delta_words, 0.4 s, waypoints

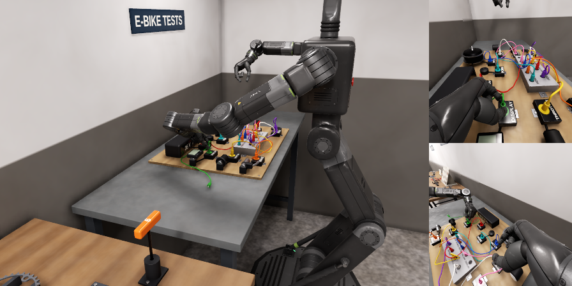R 148 307 1767, 8 82 -57, -99 0 -15, 12, tips 15 28 124, 15 66 125, 6 43 74, -10 40 66, -21 39 59. L -42 534 1386, 58 82 -2, -11 5 -99, 0, tips 15 -37 124, 17 -58 125, 6 -45 62, -10 -43 56, -22 -42 51. Base. Camera 1421, -1 35 94, 100 2 0

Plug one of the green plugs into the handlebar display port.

R away 1 tipaway 0t500500500i500500500m500500500r500500499l501500500 L right 1 down 9 near 3 tipaway 0t504466482i506534481m500501501r500500500l500500500 B500499500
